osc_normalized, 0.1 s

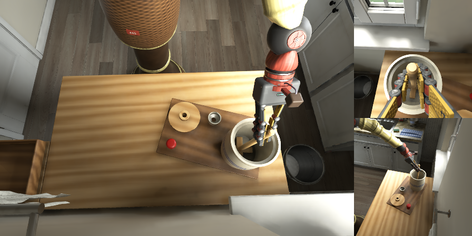R 647 542 273, 58 16 -80, 28 -96 1, 16. Camera 815 314 828, -31 -6 -95, -16 99 -1

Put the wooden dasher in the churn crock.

[-0.001, 0.002, -0.008, 0.000, 0.000, 0.000, 1.00]
